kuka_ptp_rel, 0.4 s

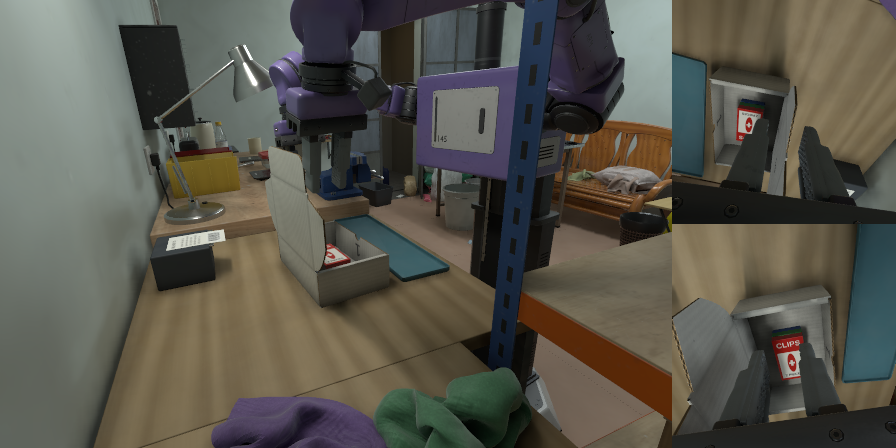R joints 106 26 82 85 -41 -101 3, 540 -53 180, 2 14 -99, -100 7 -1, 30. L joints 133 13 22 61 14 -91 -57, 620 195 232, -2 -21 -98, 100 -6 0, 30. Torso joints 728. Base. Camera 850 636 340, -45 -83 -33, -86 50 -6

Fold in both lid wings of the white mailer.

R: PTP_REL {A1 -0.72, A2 -2.00, A3 1.45, A4 -15.37, A5 4.44, A6 -4.64, A7 -10.53}
L: PTP_REL {A1 -0.19, A2 0.09, A3 -0.02, A4 -0.30, A5 0.06, A6 -0.22, A7 -0.07}
